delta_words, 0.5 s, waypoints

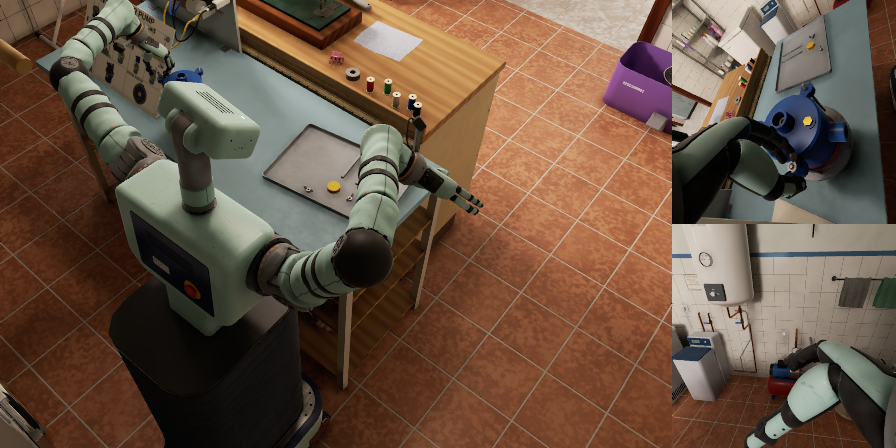R 258 958 838, 58 71 40, 59 -2 -81, 81, tips 13 -10 103, 18 89 104, 3 90 105. L -504 1192 1492, -17 99 -2, -98 -17 -14, 26, tips 12 -20 105, 20 -59 106, 6 -58 105. Base. Camera 1438, 1 79 62, 100 -1 0

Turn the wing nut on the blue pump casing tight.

R right 0i500500500 L up 14 away 2 ccw 47 close 1t500500500i500501499 B500500500
